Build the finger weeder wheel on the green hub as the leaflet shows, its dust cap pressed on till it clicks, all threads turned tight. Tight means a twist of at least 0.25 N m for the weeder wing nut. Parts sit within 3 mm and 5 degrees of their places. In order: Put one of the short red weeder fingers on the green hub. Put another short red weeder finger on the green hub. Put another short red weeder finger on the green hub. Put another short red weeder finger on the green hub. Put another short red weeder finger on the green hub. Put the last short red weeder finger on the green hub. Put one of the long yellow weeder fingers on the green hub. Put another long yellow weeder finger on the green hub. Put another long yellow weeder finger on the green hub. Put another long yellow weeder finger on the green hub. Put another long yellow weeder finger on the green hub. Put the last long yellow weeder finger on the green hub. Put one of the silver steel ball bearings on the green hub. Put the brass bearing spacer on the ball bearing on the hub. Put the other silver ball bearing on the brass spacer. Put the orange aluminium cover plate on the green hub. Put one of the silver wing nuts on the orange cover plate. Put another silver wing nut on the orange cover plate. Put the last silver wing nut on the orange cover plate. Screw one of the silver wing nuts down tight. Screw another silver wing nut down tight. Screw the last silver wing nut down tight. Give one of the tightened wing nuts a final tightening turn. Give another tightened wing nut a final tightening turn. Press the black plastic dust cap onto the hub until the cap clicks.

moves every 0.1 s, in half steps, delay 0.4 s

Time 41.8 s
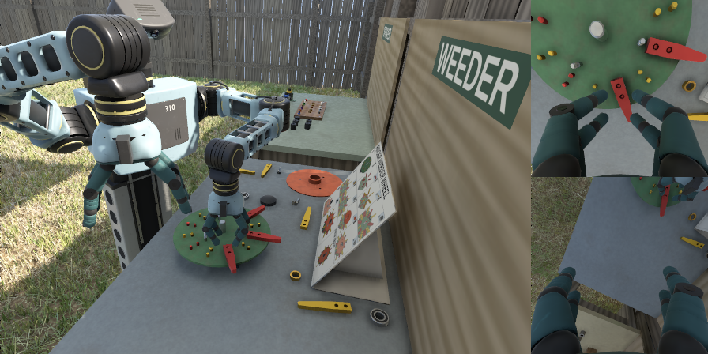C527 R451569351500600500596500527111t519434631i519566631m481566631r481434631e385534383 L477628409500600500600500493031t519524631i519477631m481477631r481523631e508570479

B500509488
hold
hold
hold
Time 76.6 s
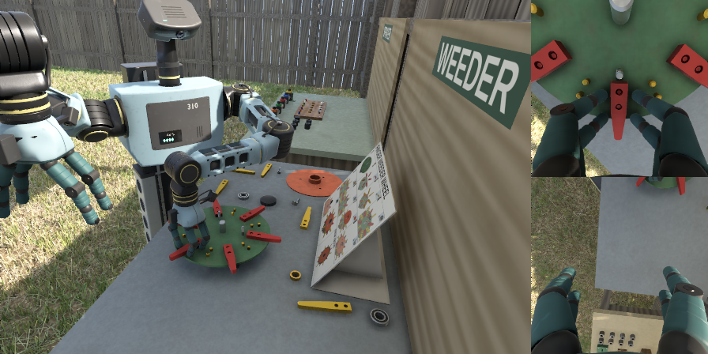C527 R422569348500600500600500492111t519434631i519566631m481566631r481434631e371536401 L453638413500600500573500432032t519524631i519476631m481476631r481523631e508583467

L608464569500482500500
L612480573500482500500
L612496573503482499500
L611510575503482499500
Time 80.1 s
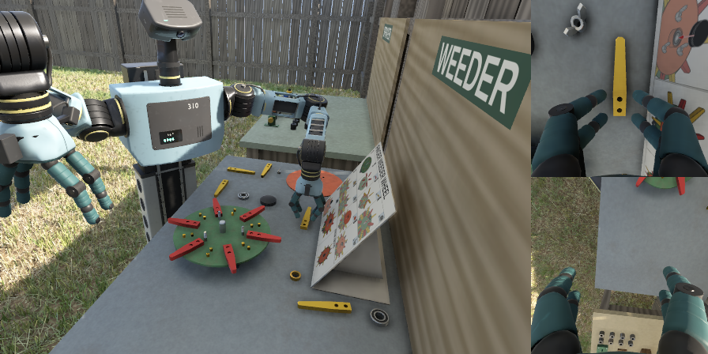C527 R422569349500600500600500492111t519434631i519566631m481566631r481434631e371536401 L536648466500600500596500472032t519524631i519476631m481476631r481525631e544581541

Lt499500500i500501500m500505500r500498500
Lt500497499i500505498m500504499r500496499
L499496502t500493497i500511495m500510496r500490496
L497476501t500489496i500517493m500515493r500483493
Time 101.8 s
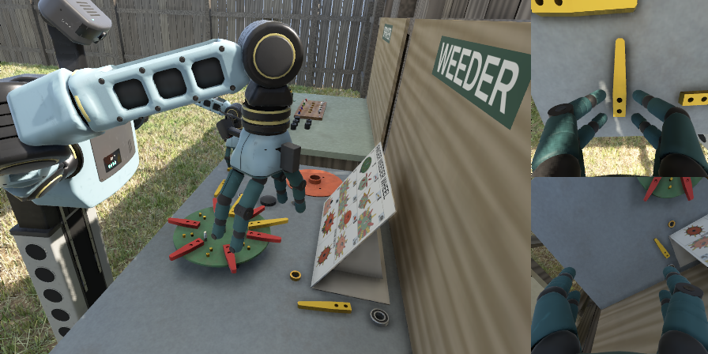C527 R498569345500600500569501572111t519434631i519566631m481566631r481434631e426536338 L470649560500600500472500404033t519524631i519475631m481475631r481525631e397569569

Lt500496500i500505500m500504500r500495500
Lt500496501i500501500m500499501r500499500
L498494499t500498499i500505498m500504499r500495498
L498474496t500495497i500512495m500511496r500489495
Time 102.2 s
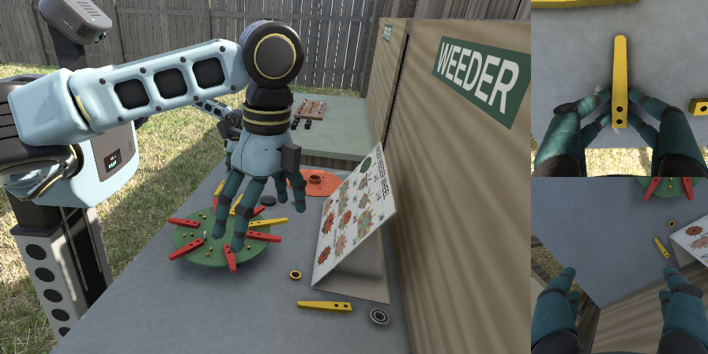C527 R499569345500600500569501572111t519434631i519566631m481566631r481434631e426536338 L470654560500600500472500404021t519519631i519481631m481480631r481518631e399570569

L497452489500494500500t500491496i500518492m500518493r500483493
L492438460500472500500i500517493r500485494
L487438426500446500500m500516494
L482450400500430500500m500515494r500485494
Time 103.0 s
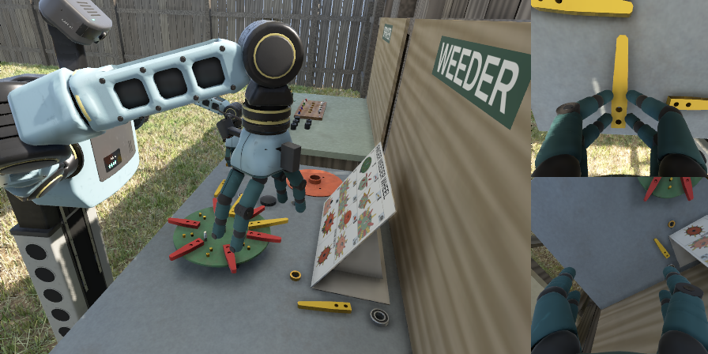C527 R498569345499600500569501572111t519434631i519566631m481566631r481434631e426536338 L469644554500600500487500401016t519516630i519484631m481482631r481515631e396569569

L480470384498418499500
L480472384498418499500
L481474385499418502500
L484478385499418502500e590528480
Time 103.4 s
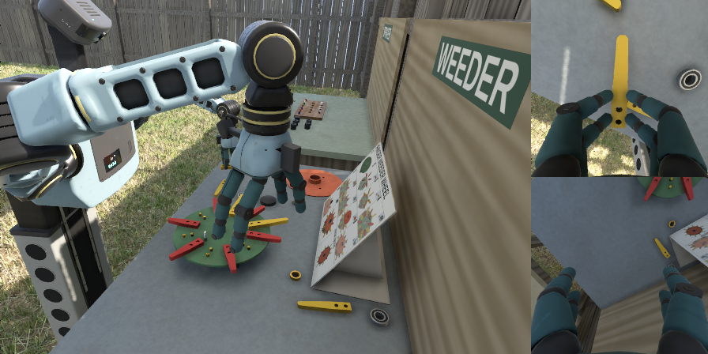C527 R498569345499600500569501572111t519434631i519566631m481566631r481434631e426536338 L466638534500600501535500406016t519516630i519484631m481483630r481515631e399569569

L486482386499418502500e598526471
L487486384498420499500e602524460
L484488385498418499500e606522450
L480494384498418499500e605524440
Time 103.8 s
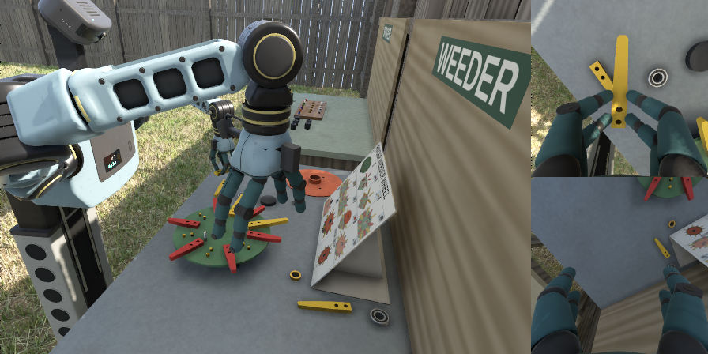C527 R498569345500600500569501572111t519434631i519566631m481566631r481434631e426536338 L462633513501600501576500435016t519516630i519484631m481483630r481515631e409573568

L474498386497418501500e601528428
L471504386497418501500
L470510388497418501500
L472516389499418502500
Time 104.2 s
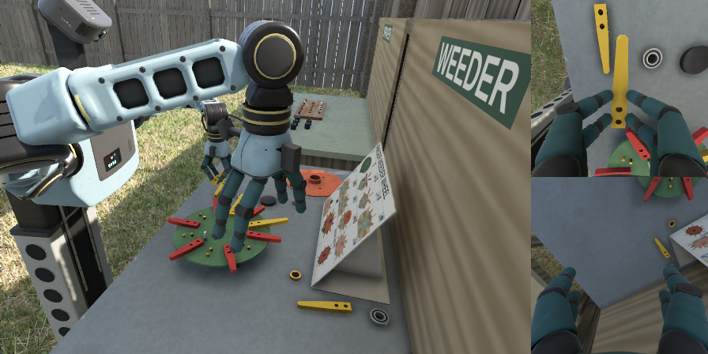C527 R499569345500600500569501572111t519434631i519566631m481566631r481434631e425536338 L460630492500600500598500480016t519516630i519484631m481483630r481515631e427578561

L475520391497420501500
L480520406498430499500
L485516425498446499500
L489510456498468499500
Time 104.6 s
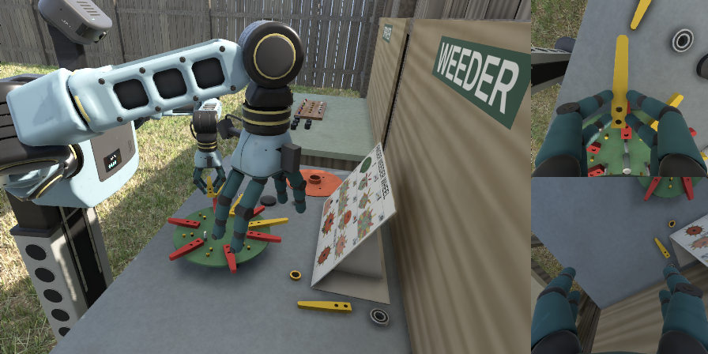C527 R499569345500600500569501572111t519434631i519566631m481566631r481434631e425536338 L456631472500600500595499530016t519516630i519484631m481483630r481515631e445583547

hold
hold
L498500503497498501500
hold
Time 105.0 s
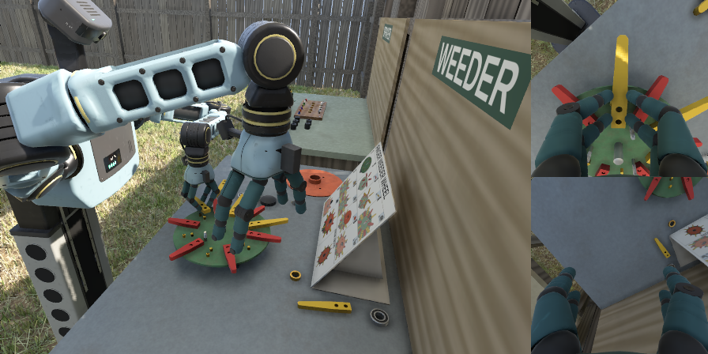C527 R499569344500600500569500572111t519434631i519566631m481566631r481434631e425536338 L452634453500600501572499570016t519516630i519484631m481483630r481515631e456589527

L499498502
L499498502500500500500
L498502503500496500500
L497506505500494500500
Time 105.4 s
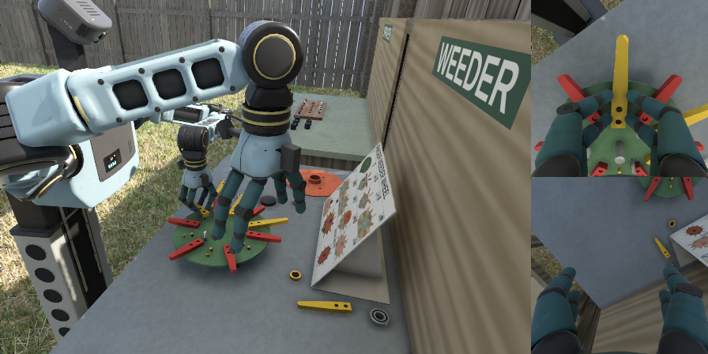C527 R498569344500600500569500572111t519434631i519566631m481566631r481434631e425536338 L452635452500600500569500572016t519516630i519484631m481483630r481515631e456589527

L497510505500494500500i500515494
L498514503
L498518503
L499520502
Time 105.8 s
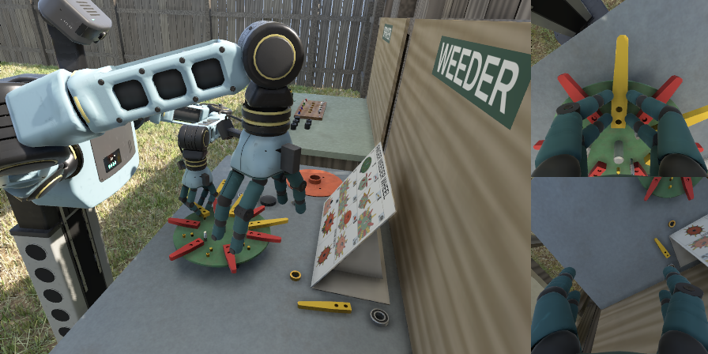C527 R498569344500600500569500572111t519434631i519566631m481566631r481434631e425536338 L452635452500600500568500574016t519516630i519484631m481483630r481515631e456590528

L499516502
hold
L499502502
hold
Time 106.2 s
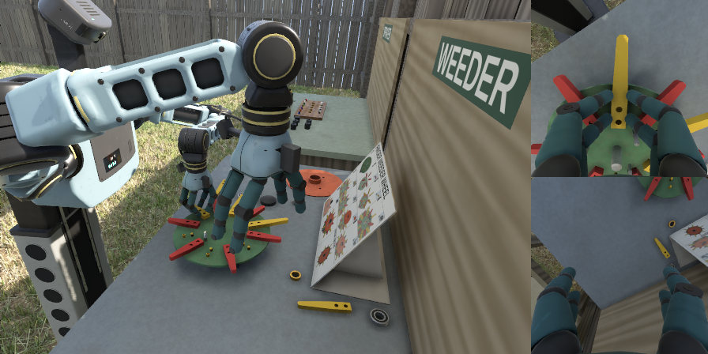C527 R498569344500600500569500572111t519434631i519566631m481566631r481434631e425536338 L451638452500600500567500575016t519516630i519484631m481483630r481515631e456590528

hold
Lt500496498i500508497m500508497r500492497
Lt500501500i500501500m500501500r500501500
Lt500502500i500498500m500498500r500502500
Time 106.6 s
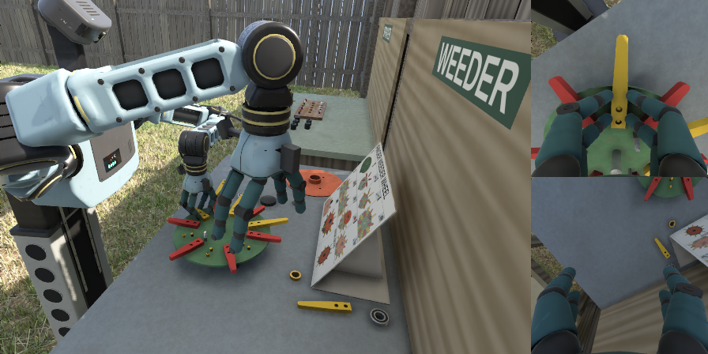C527 R498569344500600500569500572111t519434631i519566631m481566631r481434631e425536338 L451639452500600500567500575016t519516630i519484631m481483630r481515631e455591528

Lt500504500i500496500m500496500r500504500
Lt500504500i500495500m500496500r500504500
hold
Lt500503500i500496500r500504500
hold
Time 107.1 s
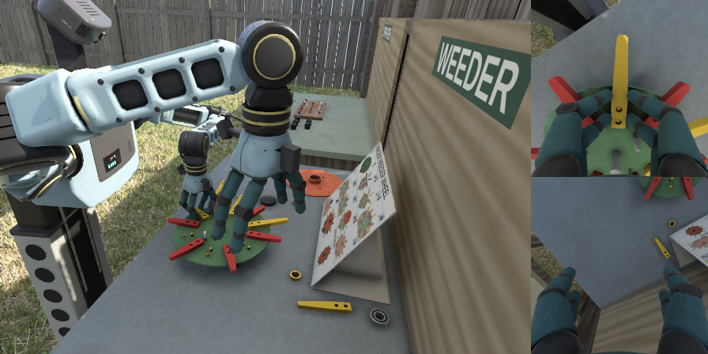C527 R498569344500600500569500572111t519434631i519566631m481566631r481434631e425536338 L451639452500600500567500575018t519517630i519483631m481481631r481517631e455591528

L497486501t500502501m500499500
L498462503500502500500
L502450527500512500500t500502500i500498500m500498500r500502500
L506454567500526500500t500502500r500502500
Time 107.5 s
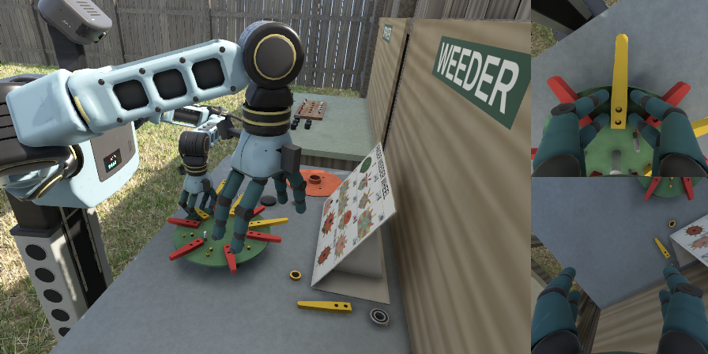C527 R498569344500600500569500572111t519434631i519566631m481566631r481434631e425536338 L452639452500600500567500575029t519522630i519478631m481478631r481522631e455591528

L513472602500542500500
L519492622500550500500
L525508628502554501500m500499500
L527520629503552499500
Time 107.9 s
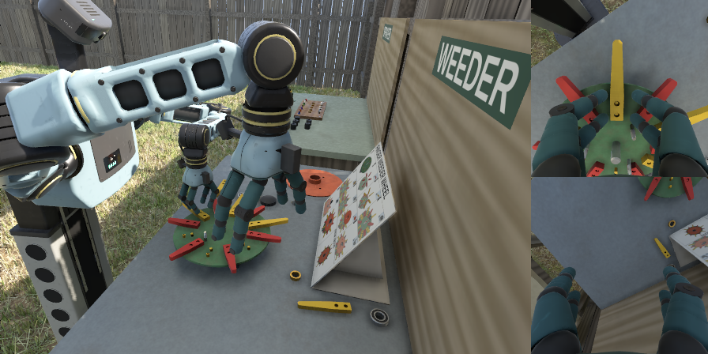C527 R499569344499600500569500572111t519434631i519566631m481566631r481434631e425536338 L452632457500600499571500570032t519524631i519476631m481476631r481524631e454588533

L524526625503552499500
L519530626503550499500
L510532626503550499500
L504534627501550498500
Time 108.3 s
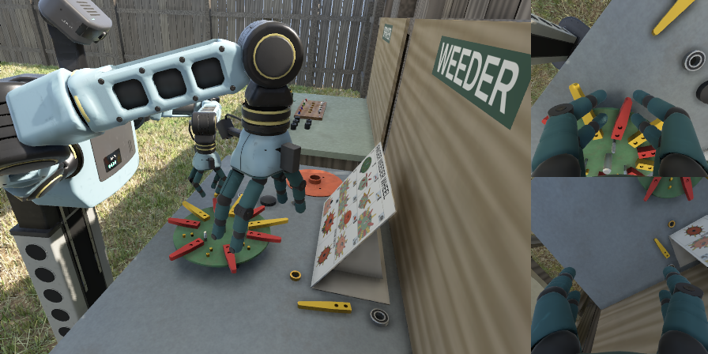C527 R498569345500600500569500572111t519434631i519566631m481566631r481434631e425536338 L456632479500600499590501544034t519525631i519475631m481475631r481525631e438583553

L501536625501552498500
L501538625501552498500
L501536613503548499500
L504530594503540499500
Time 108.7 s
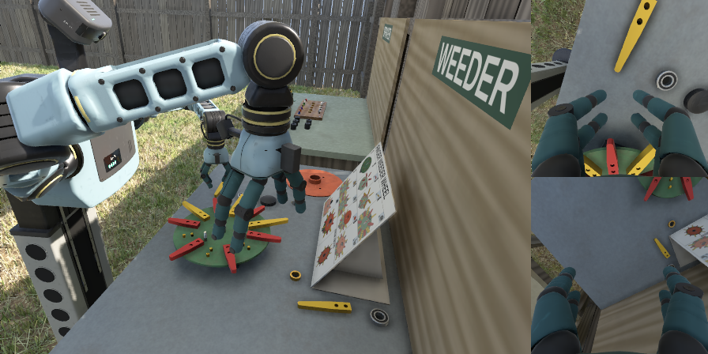C527 R498569345499600500569500572111t519434631i519566631m481566631r481434631e425536338 L459637498500600499598500518034t519525631i519475631m481475631r481525631e423579563

L502520565503528499500
L502508534
L500502512
hold
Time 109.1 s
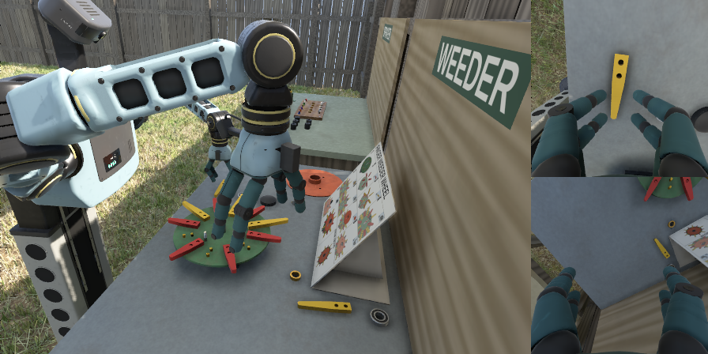C527 R498569345500600500569500572111t519434631i519566631m481566631r481434631e426536338 L460645521500600500599500485034t519525631i519475631m481475631r481525631e402571569

L498498499500500500500
hold
hold
hold
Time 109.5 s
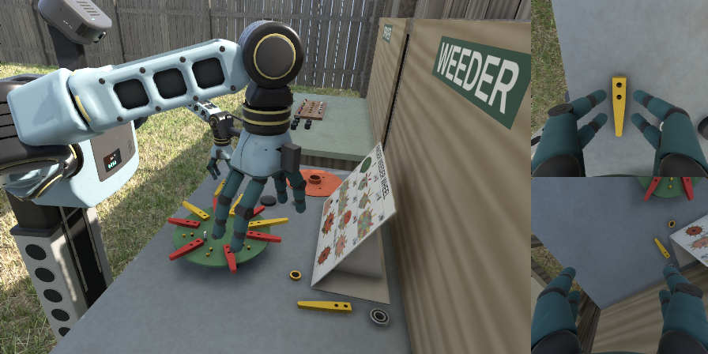C527 R499569345499600500569501572111t519434631i519566631m481566631r481434631e426536338 L460646526500600500598500479034t519525631i519475631m481475631r481525631e400570569

L498516499
L498530499t500495500i500505500m500504500r500495500
L498542499
L497540501m500504500
L497526501t500495500i500505500m500504500r500495500
L497512501t500495500i500505500m500504500r500496500
Lm500504500r500496500
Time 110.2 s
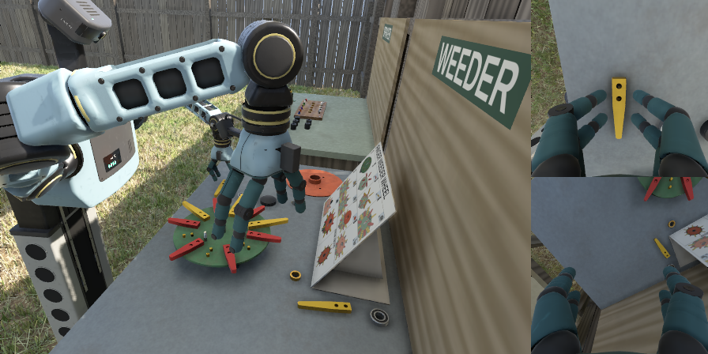C527 R498569345500600500569500572111t519434631i519566631m481566631r481434631e426536338 L460649526500600500598500479030t519523631i519477631m481476631r481523631e402571569

Lt499500500i500500501m500504500r500496500
Lt500501500m500504500r500495500
L498496499t500497499i500505498m500503499r500496499
L497476498t500492498i500512496m500509497r500491497
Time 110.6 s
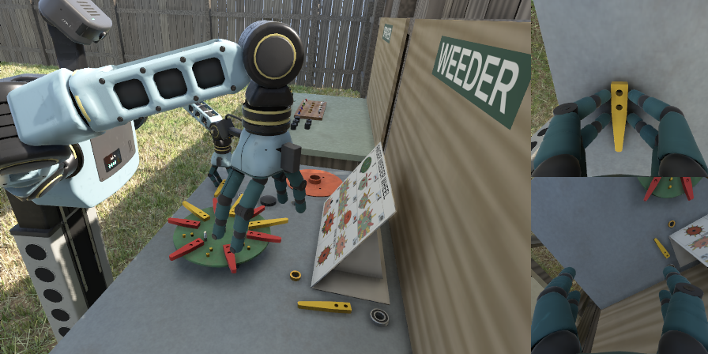C527 R498569345500600500569501572111t519434631i519566631m481566631r481434631e426536338 L460654526500600500598500479020t519518631i519482631m481481631r481518631e403572569

L496452491500502500500t500488496i500518493m500515494r500485493
L492434463500512500500m500516493r500484493
L491428431500522500500
L493434404500530500500
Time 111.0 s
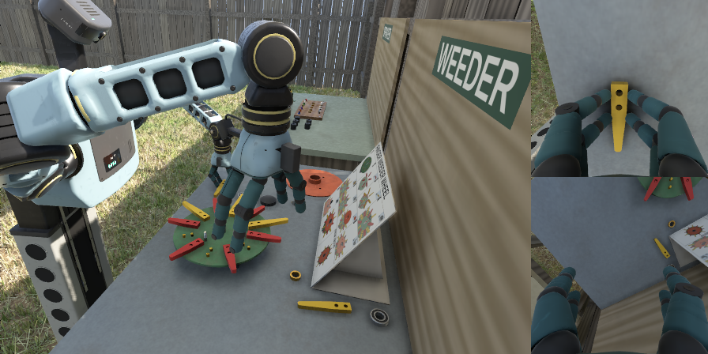C527 R499569345500600500569501572111t519434631i519566631m481566631r481434631e426536338 L460654526500600500598500479019t519517631i519482631m481482631r481516631e403572569

L497442390500534500500m500515494
L499452382500536500500e603534474
L497460379500536500500
L491466377500536500500
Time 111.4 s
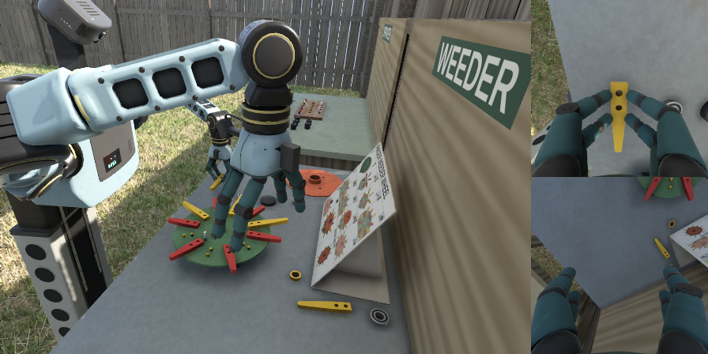C527 R498569345500600500569501572111t519434631i519566631m481566631r481434631e426536338 L459642518500600500596500471017t519516631i519483631m481483630r481515631e403571569

L482474376499536502500
L475480377497536501500
L468484377497536501500
L462488378498538499500e601520400
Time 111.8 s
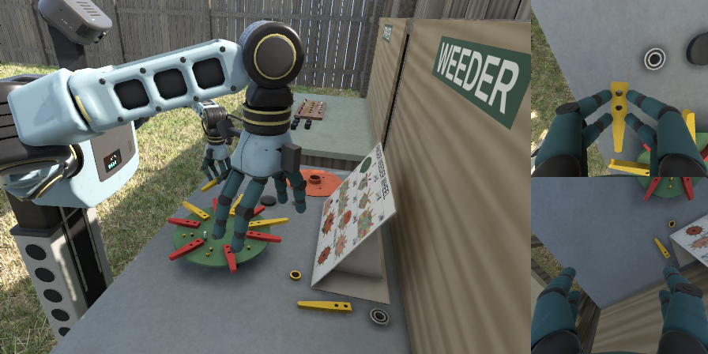C527 R499569345500600500569501572111t519434631i519566631m481566631r481434631e426536338 L459633494500600501585500448017t519516631i519483631m481483630r481515631e425578562

L462492378498540499500e594514389
L467496379499540502500
L473498376497538501500
L476500375497538501500
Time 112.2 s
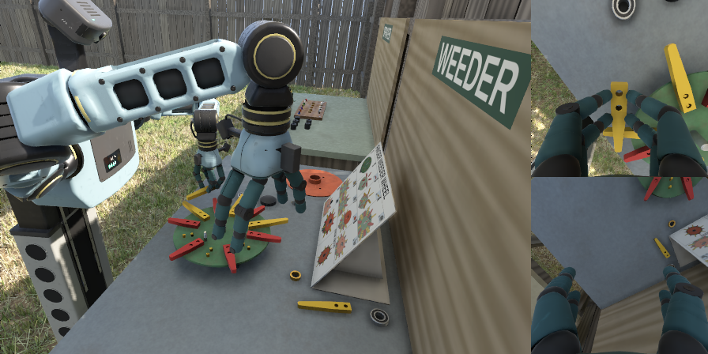C527 R499569345500600500569501572111t519434631i519566631m481566631r481434631e425536338 L455630475500600501573500432017t519516631i519483631m481483630r481515631e440582552

L479500374497538501500
L479500374497540501500
L480502380498538499500
L485520409498528499500
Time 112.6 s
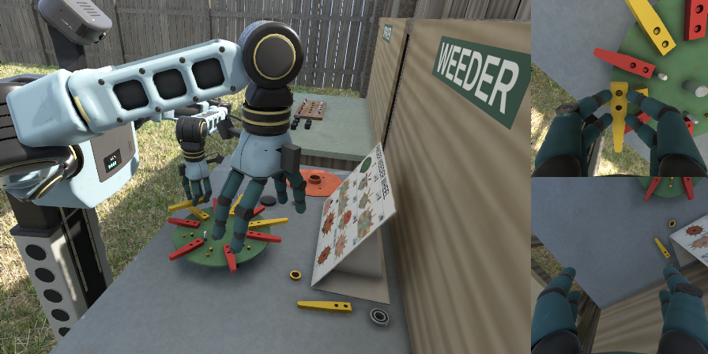C527 R499569344500600500569501572111t519434631i519566631m481566631r481434631e425536338 L449630450500600501552501415017t519516631i519483631m481483630r481515631e459585524

L490534444498518499500
L496530476
L499516494
hold
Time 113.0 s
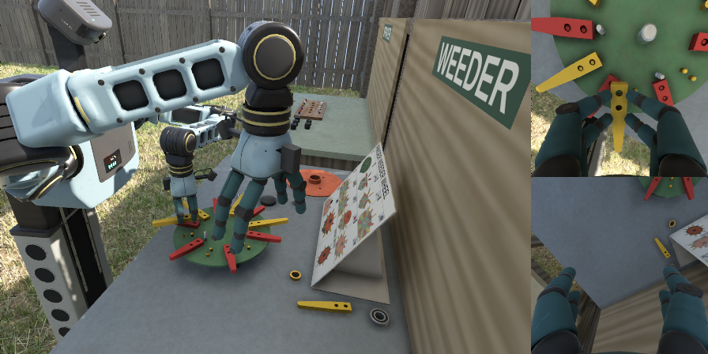C527 R498569344500600500569500572111t519434631i519566631m481566631r481434631e425536338 L446631428500600502532502405017t519516631i519483631m481483630r481515631e463585501

L499502502497500501500
L499500502
hold
hold
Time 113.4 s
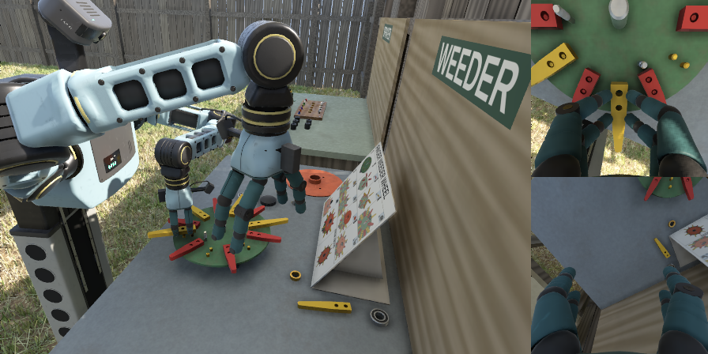C527 R499569344500600500569500572111t519434631i519566631m481566631r481434631e425536338 L445635425500600501528501404017t519516631i519483631m481483630r481515631e463587498

L499506502498498499500
L499514502
L499522502500498500500
L499524502
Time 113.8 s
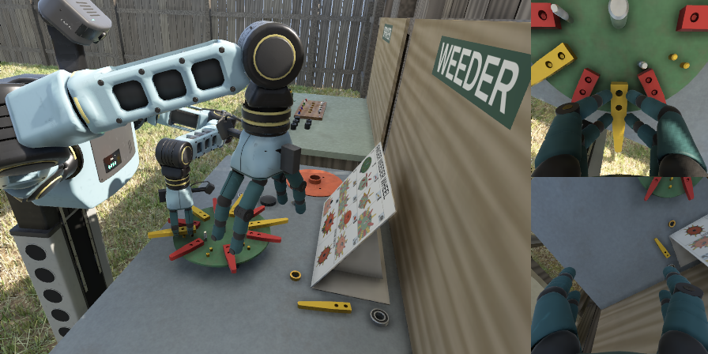C527 R498569344500600500569500572111t519434631i519566631m481566631r481434631e425536338 L445635425500600500528500404017t519516631i519483631m481483630r481515631e463587499

L499518502
hold
hold
hold
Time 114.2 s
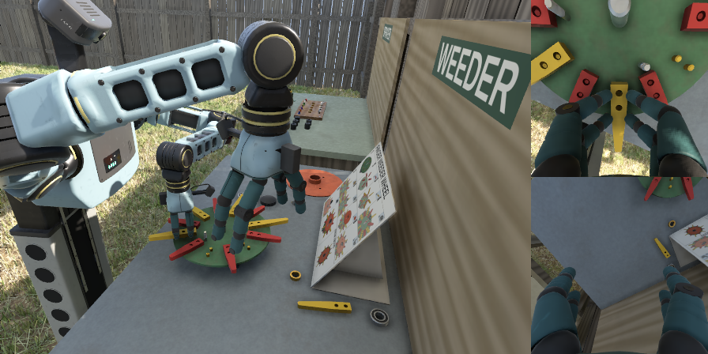C527 R498569344500600500569500572111t519434631i519566631m481566631r481434631e425536338 L445638425500600500529500404017t519516631i519483631m481483630r481515631e462588499

Lt500495498i500509497m500508497r500493497
Lt500501500i500501500m500501500r500501500
Lt500502500i500498500m500498500r500502500
Lt500504500i500496500m500496500r500504500
Lt500506500i500494500m500494500r500507500
Lt500506500m500494500
Lt500504500m500497500
Li500499499
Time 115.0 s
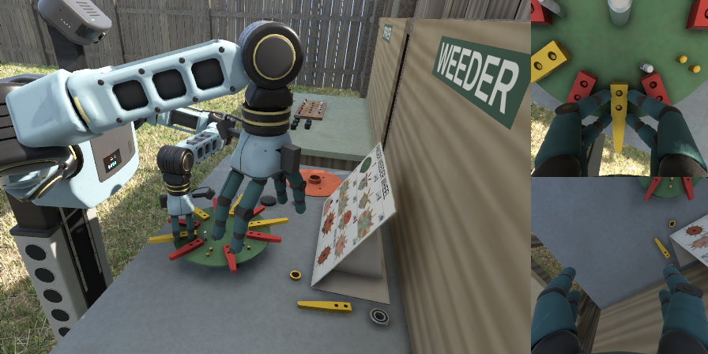C527 R498569344500600500569500572111t519434631i519566631m481566631r481434631e425536338 L445639425500600500529500404021t519518631i519481631m481481631r481517631e462589499

L498486503
L500462504
L508446526500494500500t500501500i500499500m500499500r500502500
L522444560500488500500
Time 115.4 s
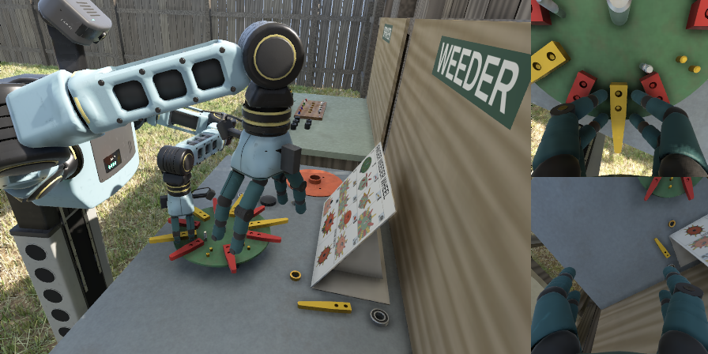C527 R499569344500600500569500572111t519434631i519566631m481566631r481434631e425536338 L446639425500600500529500404031t519523631i519476631m481476631r481523631e462589499

L537454593500482500500
L544466612500478500500
L546474620500476500500
L548480621503476499500
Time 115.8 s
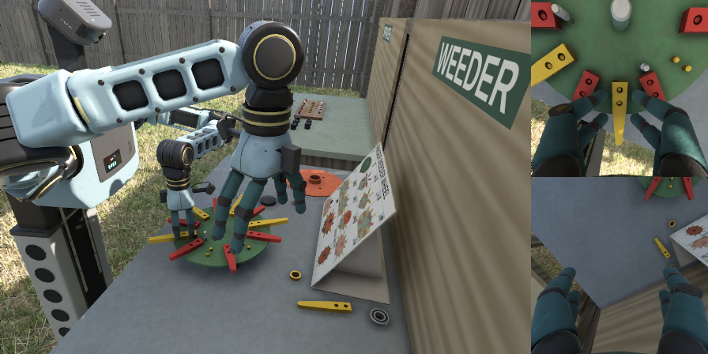C527 R498569344500600500569500572111t519434631i519566631m481566631r481434631e425536338 L446634426500600500530500405032t519524631i519476631m481476631r481524631e463587500

L548484621503476499500
L548488621503476499500
L547494623502476501500
L549500624502476501500
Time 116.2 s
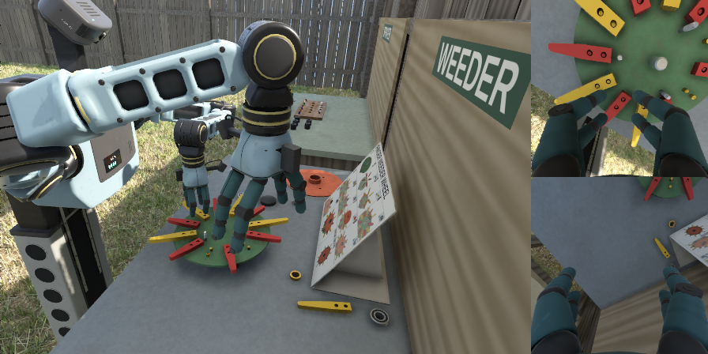C527 R499569345499600500569500572111t519434631i519566631m481566631r481434631e425536338 L453627444500600499542499409033t519525631i519476631m481475631r481525631e461583520

L549504624502476501500
L549508624503476499500
L548512621503476499500
L548518621503476499500
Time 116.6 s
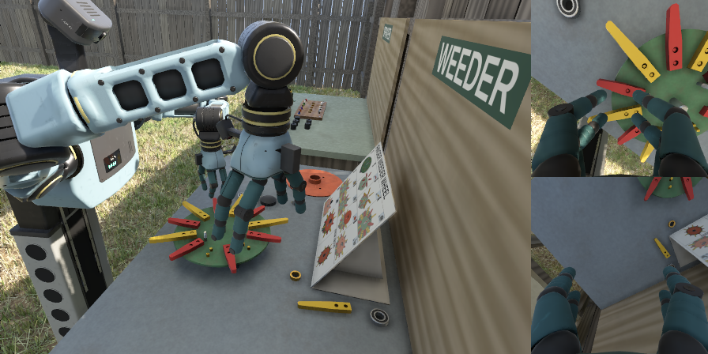C527 R498569344500600500569500572111t519434631i519566631m481566631r481434631e425536338 L462625465500600499554499416033t519525631i519476631m481475631r481525631e451581540

L547522618500476500500
L547524618501476498500
L547528618501476498500
L547528618503476499500
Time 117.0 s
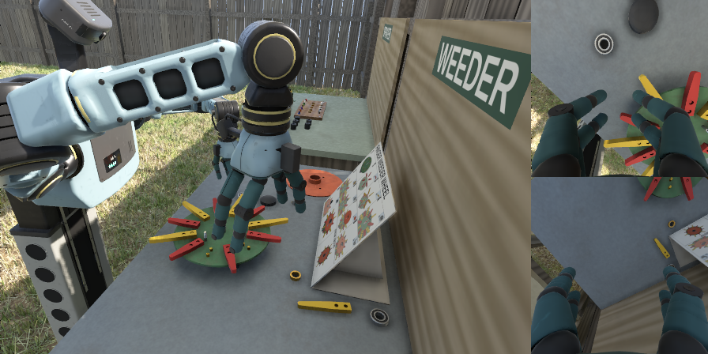C527 R498569345500600500569500572111t519434631i519566631m481566631r481434631e425536338 L472627489500600500568500426033t519525631i519476631m481475631r481525631e434579557

L547530618503476499500
L547530618501476498500
L547530618501478498500
L547530618501478498500
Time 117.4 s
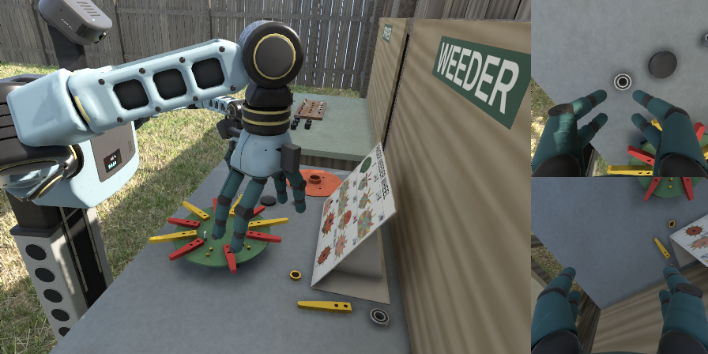C527 R498569345500600500569500572111t519434631i519566631m481566631r481434631e425536338 L480630508500600499577500436033t519525631i519476631m481475631r481525631e425578562

L545530617503476499500
L547530615503476499500
L547530615503476499500e523508489
L547530615502476497500e533508485
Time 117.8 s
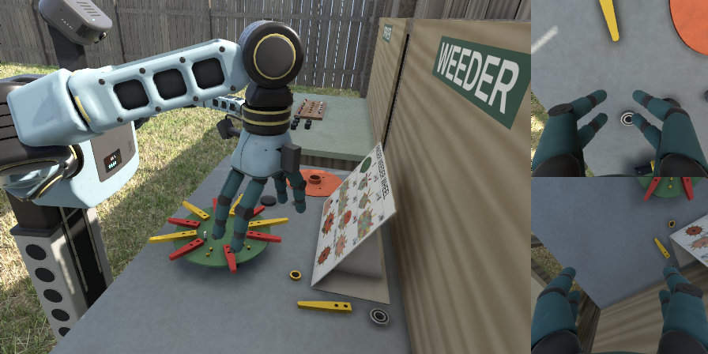C527 R499569345500600500569500572111t519434631i519566631m481566631r481434631e425536338 L489636529500600499585500448033t519525631i519476631m481475631r481525631e421577564

L543528606502478497500e535508481
L535522587504482498500
L524516560503488499500
L512508531
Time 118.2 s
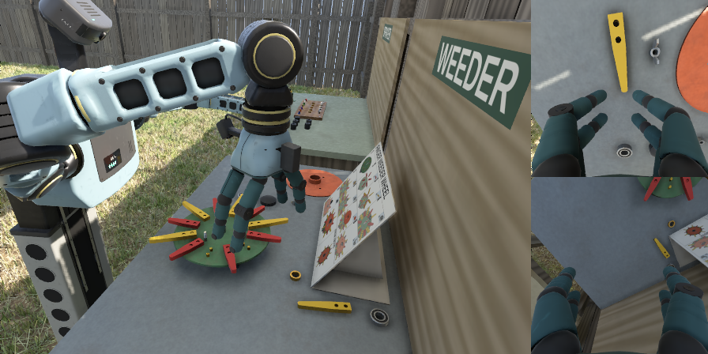C527 R499569345500600500569500572111t519434631i519566631m481566631r481434631e425536338 L499642553499600499593501463033t519525631i519476631m481475631r481525631e424579563

L504502509
hold
hold
hold
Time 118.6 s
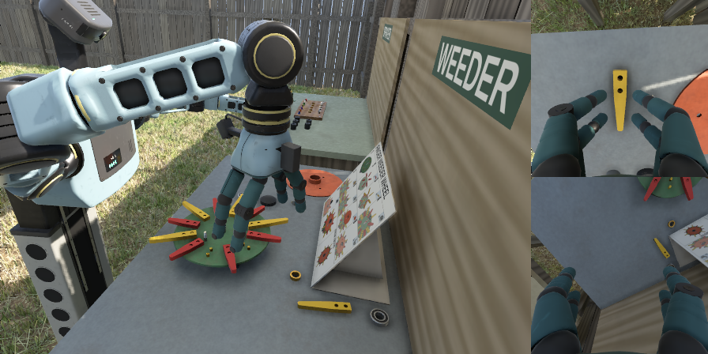C527 R499569345500600500569501572111t519434631i519566631m481566631r481434631e425536338 L504646567500600499596500472033t519525631i519476631m481475631r481525631e429580560

L498514499
L498528499t500496500i500504500m500504500r500496500
L498540499
L498540499t500496500i500504500m500504500r500496500
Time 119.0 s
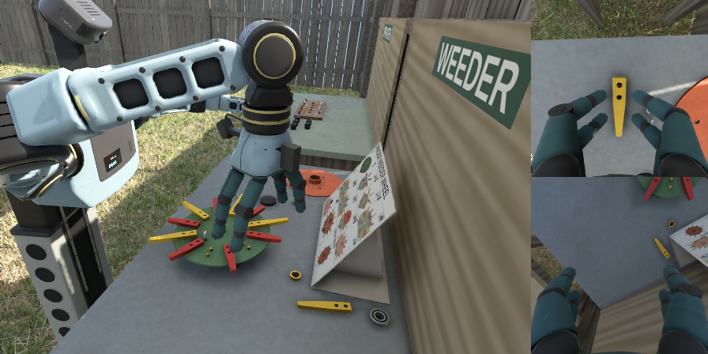C527 R498569345500600500569501572111t519434631i519566631m481566631r481434631e425536338 L505646568500600500596500473033t519525631i519476631m481475631r481525631e429581560

L497526498t500496500i500504500m500504500r500496500
L497512498t500496500i500504500m500504500r500496500
Lt500496500i500504500m500504500r500496500
Lt500496500i500504500m500504500r500496500
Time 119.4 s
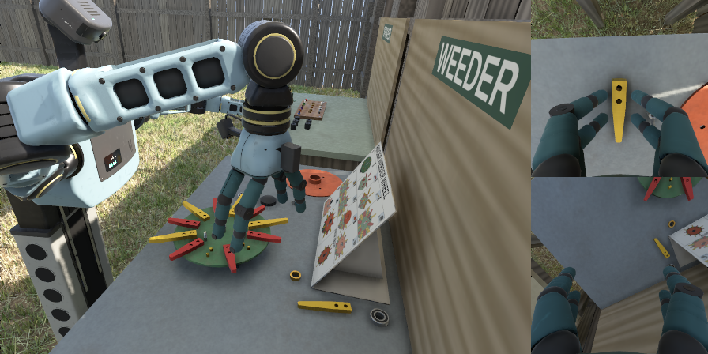C527 R499569345500600500569501572111t519434631i519566631m481566631r481434631e425536338 L505651568500600500596500473028t519522631i519478631m481477631r481523631e430582559

Lt500501500i500499500m500504500r500496500
L498494499m500499500r500496500
L499472497t500496499i500506498m500505498r500495498
L497450489501498498500t500491498i500513496m500511496r500489496
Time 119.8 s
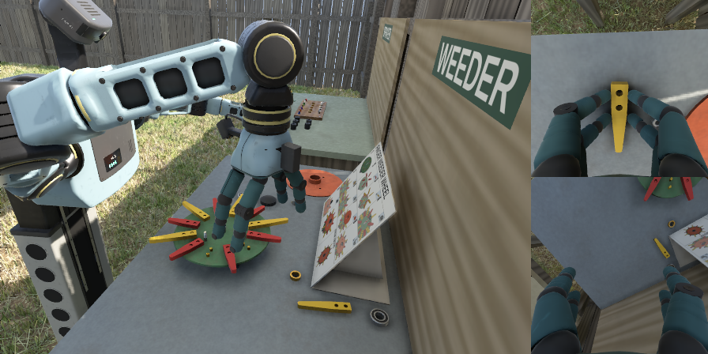C527 R498569345500600500569501572111t519434631i519566631m481566631r481434631e425536338 L505654568500600500596500473020t519518631i519482631m481482631r481518631e430583558

L494438456501492498500t500488496i500518493m500517493r500485493
L490440417500484500500i500517494r500485494
L486450388499478502500i500516494
L488460375499474502500m500515494
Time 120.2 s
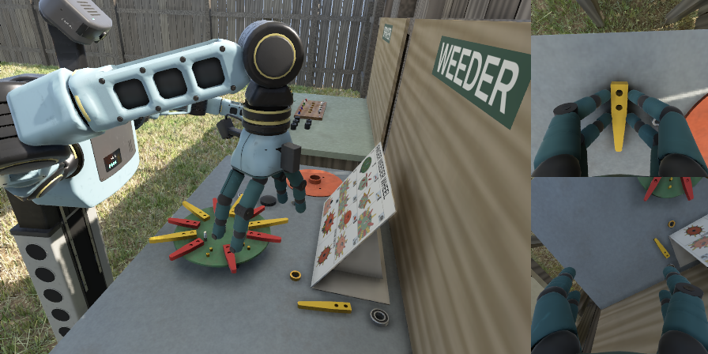C527 R499569345499600500569501572111t519434631i519566631m481566631r481434631e425536338 L505653568500600500596500473021t519518631i519481631m481482631r481517631e430583559

L488464371500474500500
L486468370498474499500
L484468368497474501500
L484468368497474501500
